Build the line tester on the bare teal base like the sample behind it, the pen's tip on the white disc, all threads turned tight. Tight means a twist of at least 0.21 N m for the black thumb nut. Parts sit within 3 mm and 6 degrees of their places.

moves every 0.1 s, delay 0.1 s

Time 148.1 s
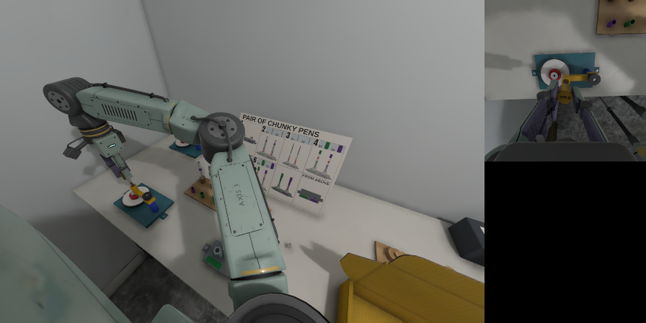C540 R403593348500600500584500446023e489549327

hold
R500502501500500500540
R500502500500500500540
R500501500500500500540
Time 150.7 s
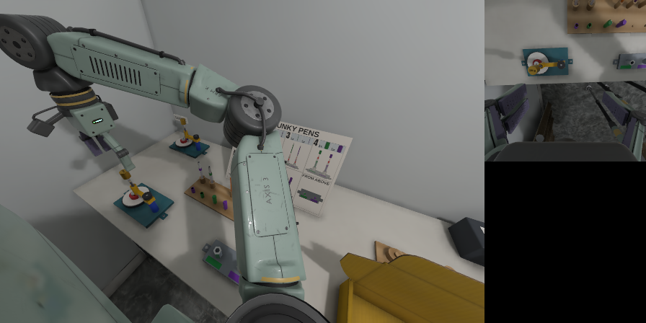C540 R419567332500600500584500446120e504535323

hold
hold
hold
hold
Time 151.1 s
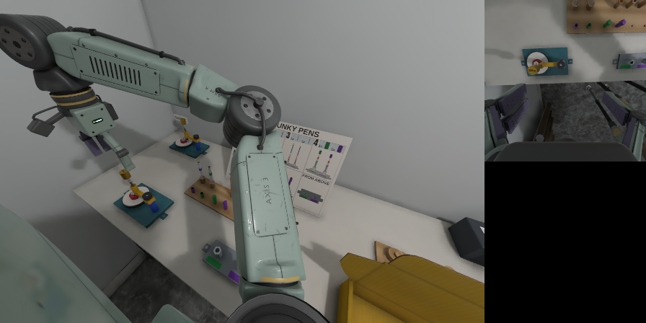C540 R419567332500600500584500446120e504535323

hold
hold
hold
hold
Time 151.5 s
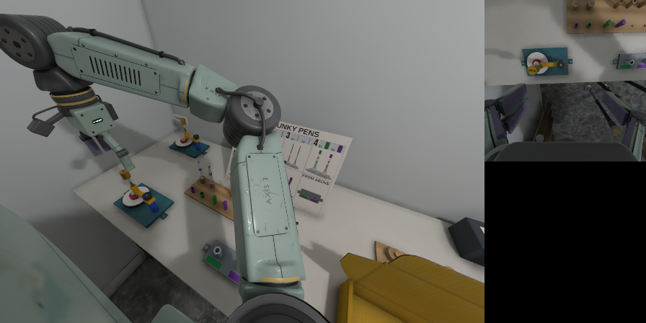C540 R419567332500600500584500446120e504535323

done
